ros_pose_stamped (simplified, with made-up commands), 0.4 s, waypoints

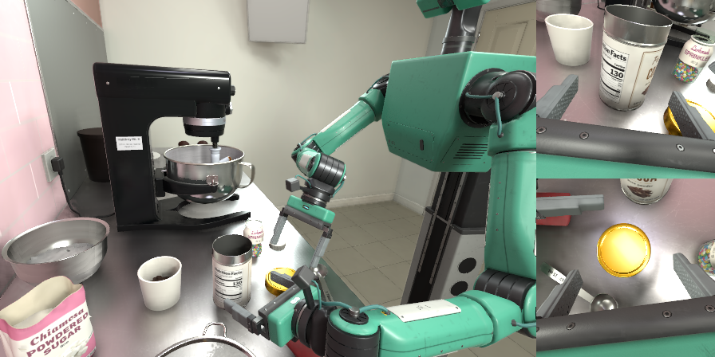R 523 220 79, 38 29 -88, 64 -77 2, 110. L 625 335 67, 60 -77 -21, -79 -61 0, 110. Camera 673 760 454, -14 -93 -33, -99 12 5
right_pose: {position: {x: 0.5231, y: 0.2205, z: 0.0793}, orientation: {x: -0.911, y: -0.330, z: -0.234, w: 0.076}}
right_gripper: {position: 0.1100}
left_pose: {position: {x: 0.6252, y: 0.3347, z: 0.0672}, orientation: {x: 0.698, y: -0.345, z: 0.563, w: 0.277}}
left_gripper: {position: 0.1100}

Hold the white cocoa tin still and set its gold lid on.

right_pose: {position: {x: 0.5285, y: 0.2238, z: 0.0657}, orientation: {x: -0.919, y: -0.316, z: -0.223, w: 0.071}}
left_pose: {position: {x: 0.6249, y: 0.3347, z: 0.0678}, orientation: {x: 0.698, y: -0.345, z: 0.563, w: 0.276}}
